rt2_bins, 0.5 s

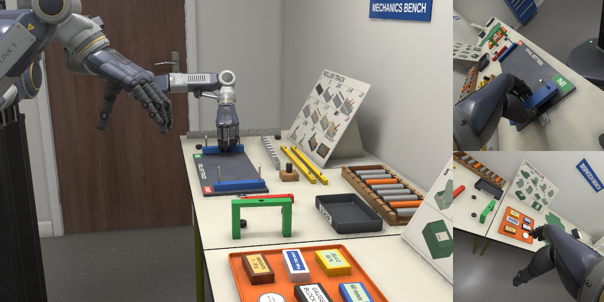R 419 -418 309, 0 0 -100, 100 0 0, 96, tips 15 -12 123, 21 106 124, 4 106 125, -13 107 122, -28 104 102. L 466 409 41, -1 -2 -100, -13 99 -1, 21, tips 16 -26 124, 21 -63 125, 4 -61 125, -13 -58 121, -27 -58 110. Base. Camera 691 -1272 511, -12 95 -28, 99 12 -2

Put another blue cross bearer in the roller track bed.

0 128 128 128 128 128 128 0 128 128 128 128 128 128 128 128 128 128 128 128 128 128 128 128 128 121 128 128 128 241 128 136 131 129 123 129 128 126 129 128 126 129 128 128 128 128 128 128
